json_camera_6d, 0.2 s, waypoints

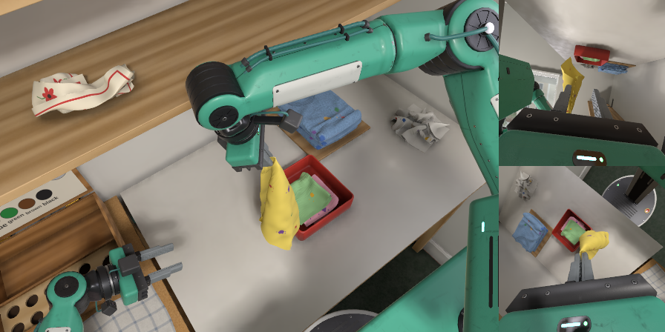R 31 -14 646, 37 39 84, -6 91 -40, 2. L -171 204 766, 84 -21 51, -49 -69 53, 41. Base. Camera 938, -7 -58 -81
{"right": {"position": [0.031, -0.014, 0.646], "rotation": [0.927, -0.096, -0.363, -0.062, 0.915, -0.399], "gripper": 0.002}, "left": {"position": [-0.171, 0.204, 0.766], "rotation": [-0.235, 0.696, 0.679, -0.494, -0.687, 0.533], "gripper": 0.041}, "base": [0.000, 0.000, 0.000]}

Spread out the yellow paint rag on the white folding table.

{"right": {"position": [0.031, -0.014, 0.646], "rotation": [0.927, -0.097, -0.363, -0.061, 0.915, -0.399], "gripper": 0.000}, "left": {"position": [-0.158, 0.205, 0.766], "rotation": [-0.214, 0.696, 0.685, -0.509, -0.678, 0.530], "gripper": 0.038}, "base": [0.000, 0.000, 0.000]}
